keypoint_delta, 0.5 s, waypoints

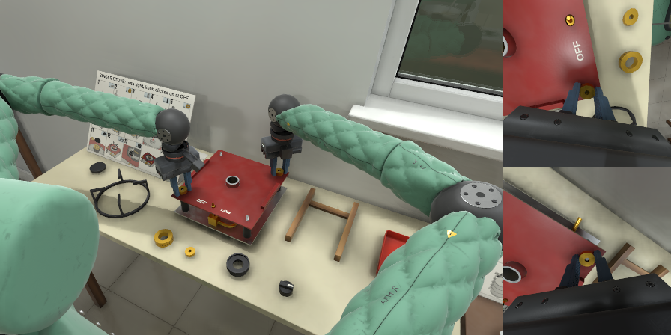R 96 631 765, 0 100 0, 95 0 31, 27. L -188 630 675, 0 100 0, -81 0 -58, 27. Base. Camera 731, 1 63 78, 100 -2 0

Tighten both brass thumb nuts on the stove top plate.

R499499500517500459484500540 L499501500500499533499499465 B500500500
